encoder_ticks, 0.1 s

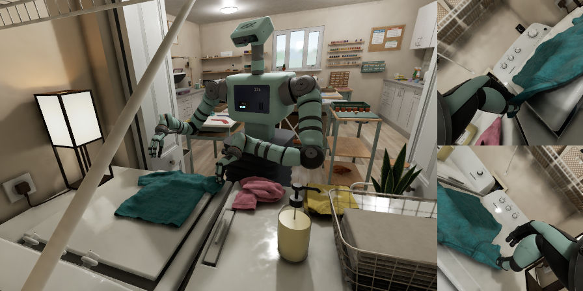R joints 2 38 4 123 64 -65 13, 456 -289 105, 40 14 -91, 83 35 42, 34, tips 13 16 104, 18 63 105, 4 62 105. L joints 39 25 -71 117 16 -116 120, 419 30 43, 47 3 -88, -88 -1 -47, 0, tips 13 -33 106, 19 -42 105, 3 -40 106. Torso joints 343. Base. Camera 1013 470 470, -76 -55 -35, -57 82 -6
2073,2475,2098,3444,2774,1305,2200,34,13,16,104,18,63,105,4,62,105,2494,2338,1240,3382,2231,727,3411,0,13,-33,106,19,-42,105,3,-40,106,343,0,0,2048

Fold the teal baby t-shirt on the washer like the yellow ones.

2129,2523,2075,3430,2823,1230,2252,34,13,16,104,18,62,105,4,62,105,2489,2335,1271,3387,2282,726,3388,0,16,-61,93,15,-25,98,4,-30,101,343,0,0,2048
